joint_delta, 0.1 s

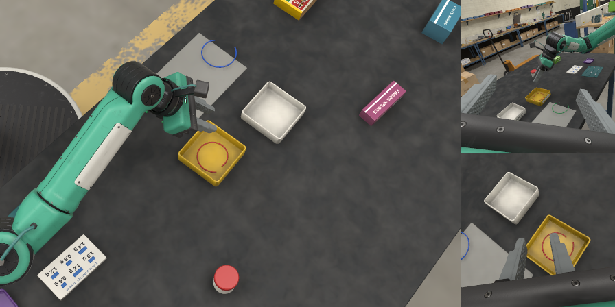R joints 42 44 -41 118 -142 82 44, 634 -229 143, 64 12 -76, 12 -99 -5, 32. L joints 37 22 3 102 109 -91 116, 572 195 347, 2 -100 -7, -92 0 -39, 110. Torso joints 636. Camera 575 -796 1235, 9 41 -91, 100 1 10

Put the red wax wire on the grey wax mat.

R503466464454469514496500 L500500500500500500500500
